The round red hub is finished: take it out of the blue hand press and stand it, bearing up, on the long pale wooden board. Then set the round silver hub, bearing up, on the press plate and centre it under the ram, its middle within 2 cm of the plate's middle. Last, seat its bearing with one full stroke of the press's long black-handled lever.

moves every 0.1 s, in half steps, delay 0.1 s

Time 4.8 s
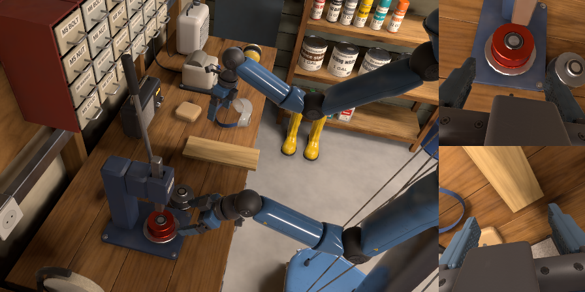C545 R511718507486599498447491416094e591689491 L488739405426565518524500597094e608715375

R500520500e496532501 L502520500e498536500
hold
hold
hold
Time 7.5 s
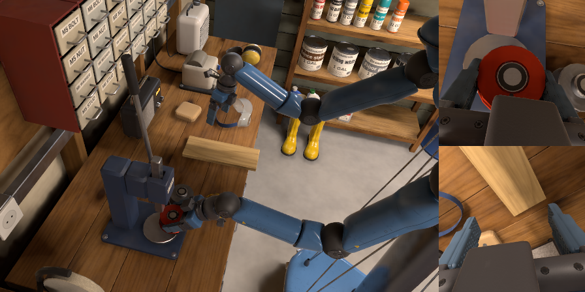C545 R511722507486599498447491416094e591695491 L481748416427565522529500596080e601719379

L588470560500514500500
L587474564500514500500
L583476567500514500500
L582476571500514500500
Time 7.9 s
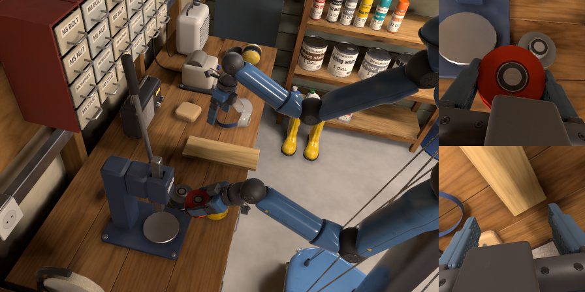C545 R511722508486599498447491416094e591695491 L498743427430566528537500593080e610722379

L579478578502514502500
L573482585502514502500
L562490591500516500500
L549496598500516500500
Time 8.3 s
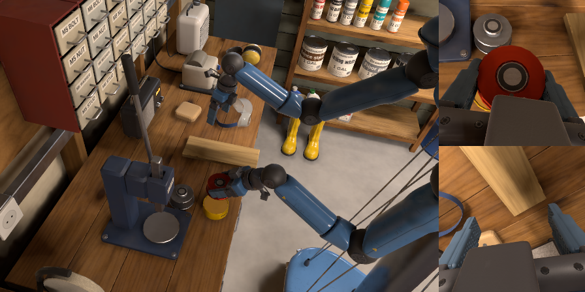C545 R511722507486599498447491416094e591695491 L515740444433566535546500589080e617724380

L531504602502514502500
L520510606502514502500
L505514605500514500500
L493518604502514500500
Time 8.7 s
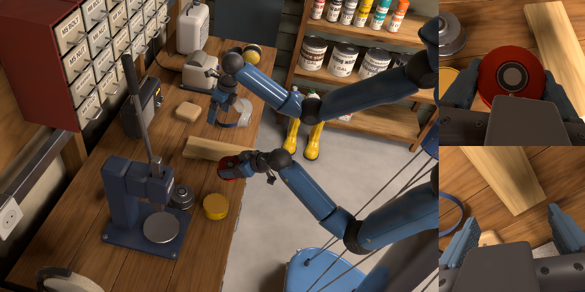C545 R511722507486599498447491416094e591695491 L522742466437565542556500583080e615722387

L486522603502514502500
L484524601500514502500
L481528598500514502500
L484530589502512502500
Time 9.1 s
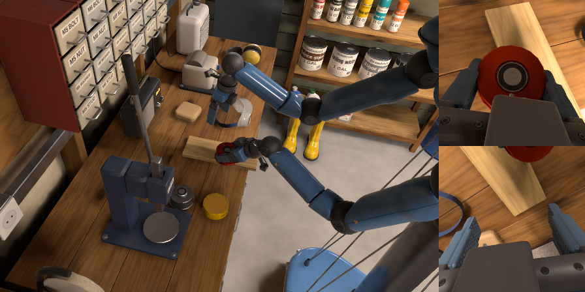C545 R511722508486599498447491416094e591695491 L519748489442565548564500577080e606716400

L488528562502508502500
L495520536
L498510513502502500500
hold
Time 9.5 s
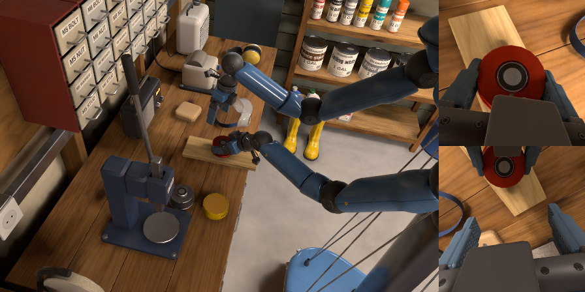C545 R511722508486599498447491416094e591695491 L517755504445565553569500573080e599708411

L499496496
hold
L500498500
L500504500
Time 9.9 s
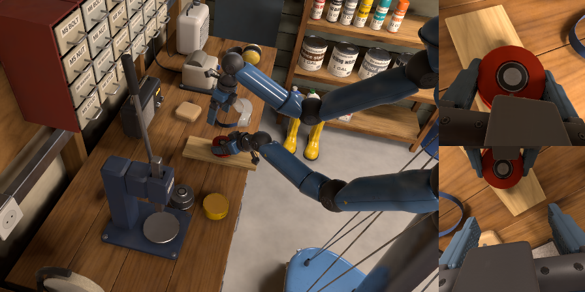C545 R511722507486599498447491416094e591695491 L517755504445564553569499572080e599708411

L502508500
L502508498
L500508498500500502514
L500506498
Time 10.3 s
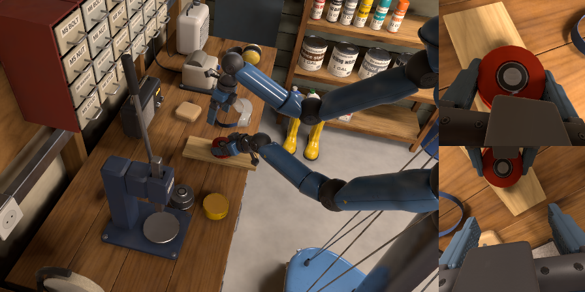C545 R511722508486599498447491416094e591695491 L516757504445564553569499572080e599708411

L502500500
hold
hold
hold
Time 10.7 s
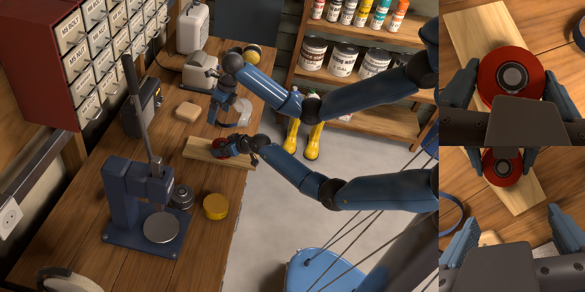C545 R511722507486599498447491416094e591695491 L516758504444564553569500572092e599707412

hold
hold
L507484493
L511464485
L517444472
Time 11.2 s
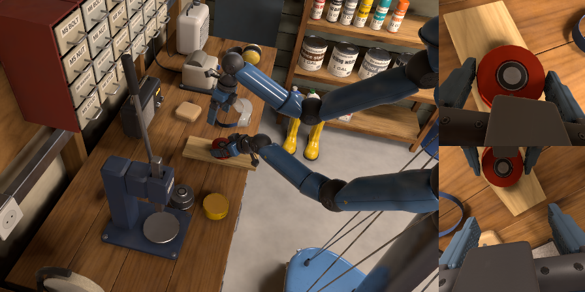C545 R511722508486599498447491416094e591695491 L517755503444564553569500572094e601710409

L519430455500502500500
L518430437500504500500
L511438426
L503452416500502500500
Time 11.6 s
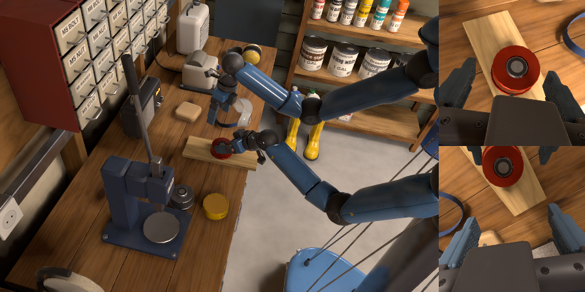C545 R511722508486599498447491416094e591695491 L521743494445564554570500571094e605715402

L496466409500504500500
L487482405
L478494402498504500500
L468506404
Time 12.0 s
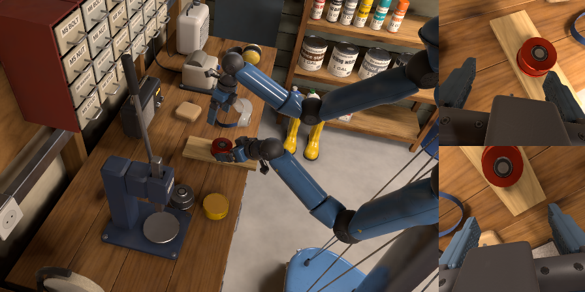C545 R511722507486599498447491416094e591695491 L520735474446564555572500570094e609720391

L463516410500502498500
L460522412500504500500
L456528415
L453534418500502500500
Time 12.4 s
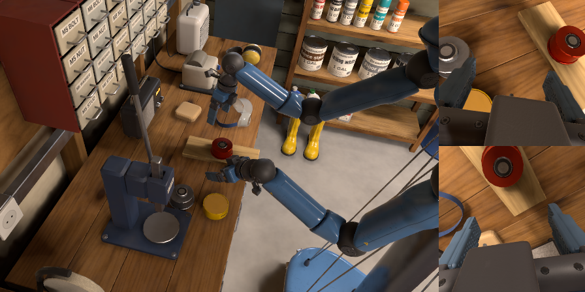C545 R511722507486599498447491416094e591695491 L511738452448564557574500567094e609722381

L451536422500502500500
L452536426500502500500
L456536434500502500500
L465528450500502500500
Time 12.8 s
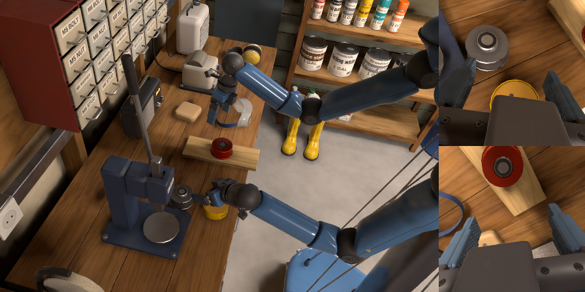C545 R511722507486599498447491416094e591695491 L502745437450564558575500566094e606721378

L477518466
L491508484498500500500
L499502496
hold
